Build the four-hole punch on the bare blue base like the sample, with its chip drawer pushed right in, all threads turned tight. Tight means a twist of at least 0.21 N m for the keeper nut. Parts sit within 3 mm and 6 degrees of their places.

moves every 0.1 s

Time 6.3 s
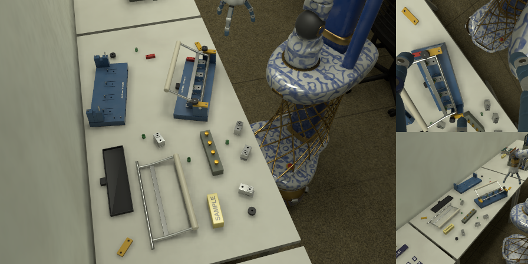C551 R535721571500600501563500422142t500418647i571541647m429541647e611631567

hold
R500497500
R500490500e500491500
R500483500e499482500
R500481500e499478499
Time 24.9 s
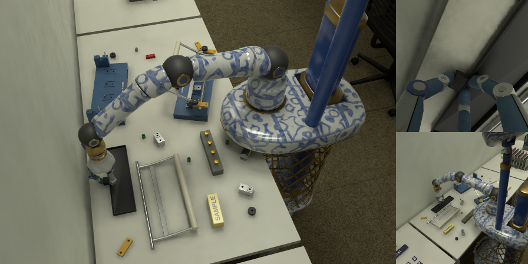C551 R418783426500600500597500525021t500479650i512512648m488512649e485686458

R500487500
R500485500
R500490500
R500496500
hold
hold
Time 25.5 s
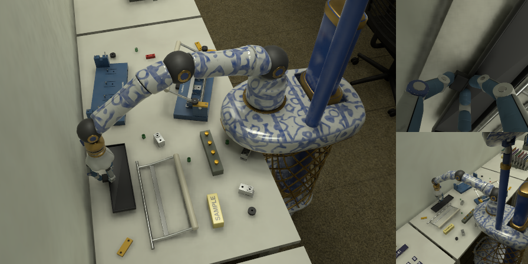C551 R418779426500600500597500525022t500479650i513513649m488513649e486683458

R505489518500515500500
R509479535500529500500e511460512
R512476543500535500500
R512479544500537500500
R512482546500538500500
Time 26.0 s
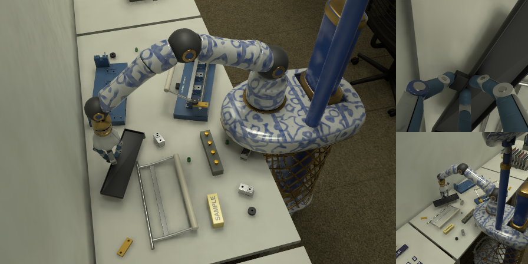C551 R423770443498600500597502475022t500479650i513513649m488513649e491665465

R513483547500539500500
R513483546499539499500
R513484546499538499500e513478511
R512484546499538500500
R512484545500538500500
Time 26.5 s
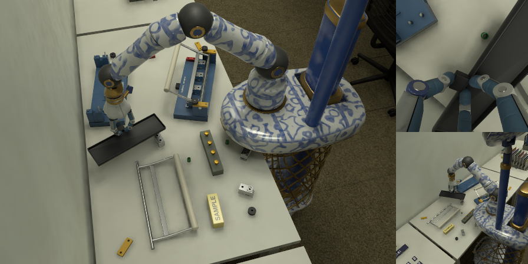C551 R430761469497600499554501416022t500480650i513513649m488513649e498651472

R513484547499539499500
R512485546499538500500
R512488546499538500500
R512492546499538500500
R512498546499538500500e502497508
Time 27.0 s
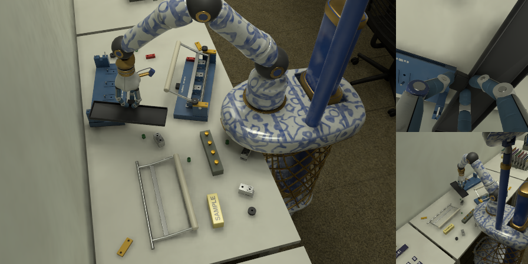C551 R437754495496600499482499402022t500480650i513513649m488513649e504643479

R512505546498538500500e498501508
R512512545498537500500e493505510
R512517544498537500500
R512520543498536500500
R512522544498535500500
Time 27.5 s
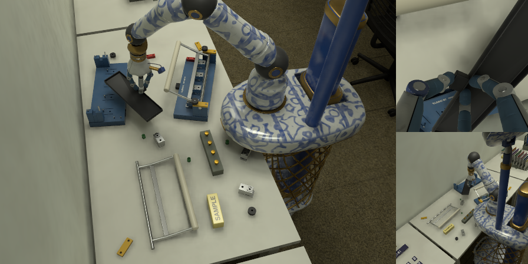C551 R443760517495600499426495433022t500480650i513513649m488513649e500646486

R511523541499534500500
R510522536499531501500
R508522528499524501500
R506520521499516500500
R503512511500508500500e493510505
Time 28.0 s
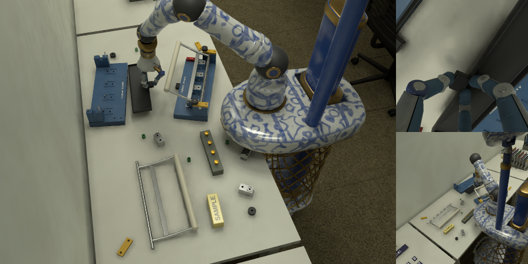C551 R449774538494600499401494485022t500480650i513513649m488513649e493655495

R501503503500503501500e498503499
hold
hold
R497500499501499495500
R494501499501499489500
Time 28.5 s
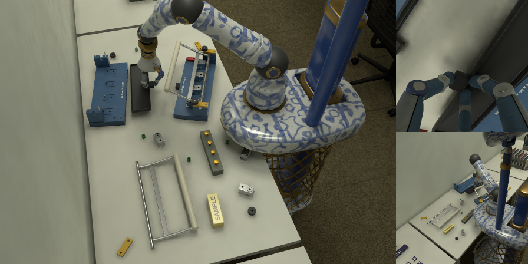C551 R449775539496600500401496487022t500480650i513513649m488513649e491657493

R493502499501500487500
R494501499502500488500
R494501499502500488500
R493502499502500489500
R493502499501500493500
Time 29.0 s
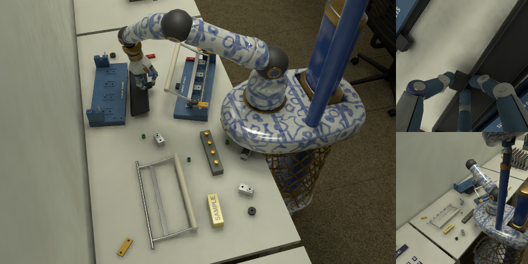C551 R446776538520598503403520488022t500480650i513513649m488513649e484670490

R493501499
R494500500
R496500500500500501500
R498499500500500503500
R501499499501500505500
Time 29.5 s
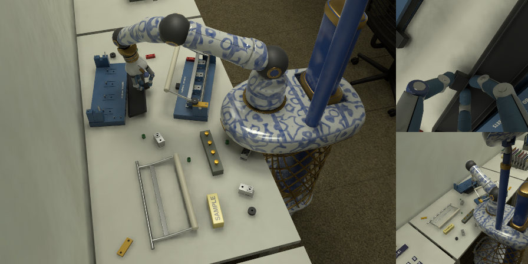C551 R443776538521598503403521488022t500480650i513513649m488513649e483673490

R503502500500499509500
R503505500499499512500
R503507501498500514500
R502508501498500514500
R501507501498500512500
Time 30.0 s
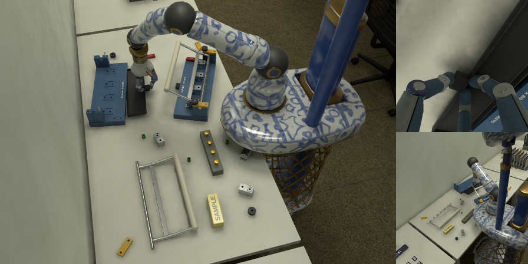C551 R444780538499600501401500487022t500480650i513513649m487513649e487663493

R500506502498500510500
R498505503499500507500
R497503503499500505500
hold
hold
